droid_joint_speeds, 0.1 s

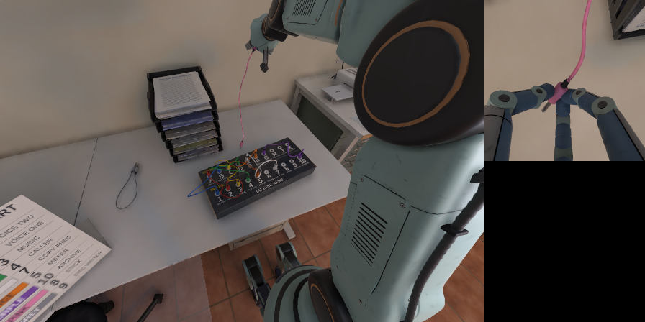R joints 10 8 81 18 19 -70, 683 -90 1201, 88 -6 -47, 35 76 55, 6, tips 0 -22 146, 5 2 146, -6 1 147. Torso joints 150. Base. Camera 54 184 1393, 58 -21 -79, -34 -94 0

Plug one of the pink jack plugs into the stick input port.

[0.34, 0.44, -0.63, 0.37, 0.24, -0.25, 0.90, 0.000, 0.000, 0.000, 0.000, 0.000, 0.000, 0.000, 0.000, 0.000, 0.000, 0.000, 0.000, 0.00]
